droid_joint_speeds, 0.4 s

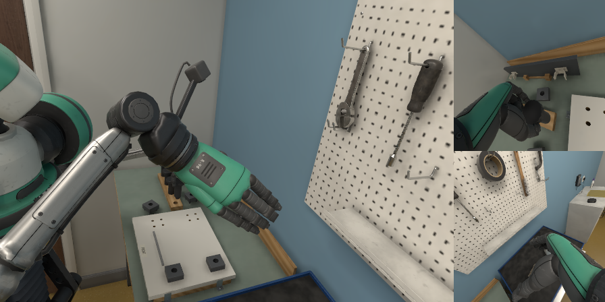R joints 94 46 -57 104 -114 85 -73, 534 -108 576, 34 66 -67, 82 -56 -13, 96, tips 15 -12 123, 21 106 124, 4 106 125, -13 107 122, -28 104 102. L joints -26 32 39 109 14 -78 50, 278 610 116, 1 -1 -100, -35 -94 1, 31, tips 15 -14 124, 14 -77 125, 6 -44 64, -10 -41 57, -22 -41 52. Torso joints 450. Base. Camera 510 -544 852, -3 90 -44, 99 8 11

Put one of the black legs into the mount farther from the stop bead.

[0.01, 0.00, 0.00, 0.00, 0.00, 0.01, 0.01, 0.00, 0.000, 0.000, 0.000, 0.000, 0.000, 0.000, 0.000, 0.000, 0.000, 0.000, 0.000, 0.000, 0.000, 0.000, 0.000, 0.32, 0.00, -0.57, 0.22, -0.33, -0.40, 0.39, 0.83, 0.000, 0.000, 0.000, 0.000, 0.000, 0.000, 0.000, 0.000, 0.000, -0.002, -0.004, -0.002, 0.000, 0.000, 0.000, -0.002, 0.000, 0.000, 0.000]
